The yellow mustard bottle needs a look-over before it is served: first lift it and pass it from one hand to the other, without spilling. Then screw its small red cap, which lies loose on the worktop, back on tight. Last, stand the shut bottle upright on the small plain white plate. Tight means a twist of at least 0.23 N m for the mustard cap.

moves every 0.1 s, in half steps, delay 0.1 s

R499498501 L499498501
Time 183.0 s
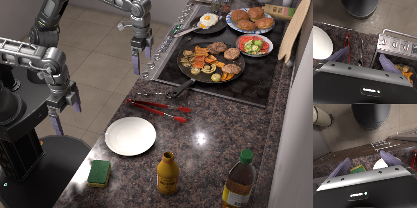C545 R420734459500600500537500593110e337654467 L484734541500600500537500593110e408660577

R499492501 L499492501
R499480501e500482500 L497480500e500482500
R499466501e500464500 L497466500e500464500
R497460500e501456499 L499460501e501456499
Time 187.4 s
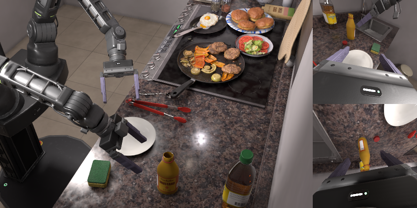C545 R487729418564577494509500600110e366661453 L466729480511547413401500488110e403648583

hold
hold
R514506494499494499497
R534516486499490499500
R556534485500492500500
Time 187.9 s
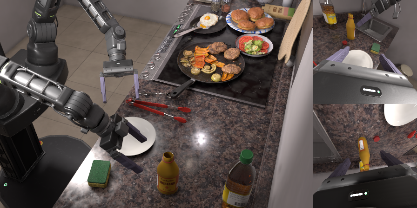C545 R489730417564577496506500600110e370664451 L466729481511547413401500487110e403648583

R571542491500494497500
R572548498
R565548499499500496497
R552542501 L497498503
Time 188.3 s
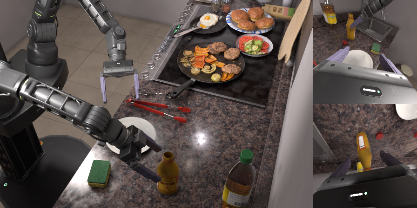C545 R504740414565576499502500600104e384679450 L466729480511547413401500487110e403648583

R538536501500502497497
R523526500
R513516501500500497497
hold
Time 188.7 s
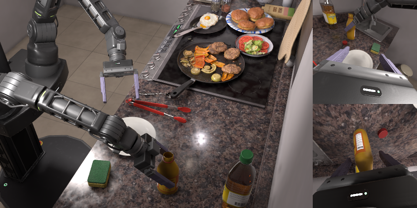C545 R512747414566575498503500600098e390687450 L466729481511547413401500487110e403648583

R499498501499500499497
R499496501
R499498501500500500497
hold
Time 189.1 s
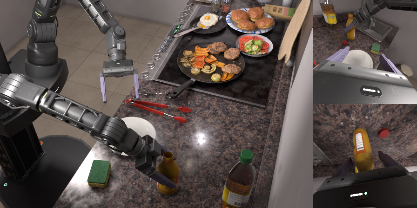C545 R512748414566575498503500600092e390688450 L466729481511547413401500488110e403648583

R499498501500500500497
hold
R497498503500500500497
hold
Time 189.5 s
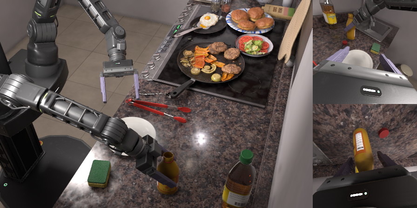C545 R512748414566575498503500600086e390688450 L466729481511547413401500488110e403648583

R499498501500500500497
hold
R497498503500500500497
hold
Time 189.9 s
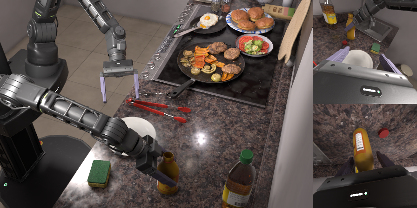C545 R512748414566575498503500600080e390688450 L466729480511547413401500488110e403648583

R499496501499500499497
hold
R496498501500500500497
R496498501
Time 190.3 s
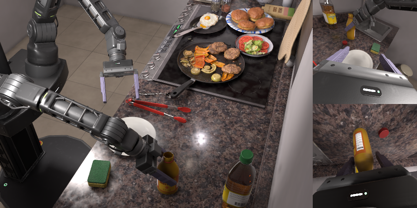C545 R512748414566575498503500600074e390687450 L466729481511547413401500488110e403648583

R499498501500500500497
hold
R497498503500500500497
hold
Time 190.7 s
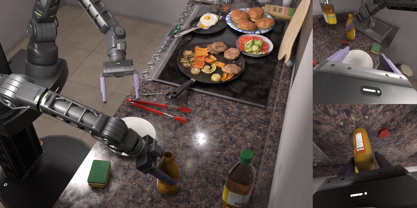C545 R512748414566575498503500600068e390688450 L466729481511547413401500488110e403648583

R499498501500500500497
R499498501
R499498501500500500497
hold
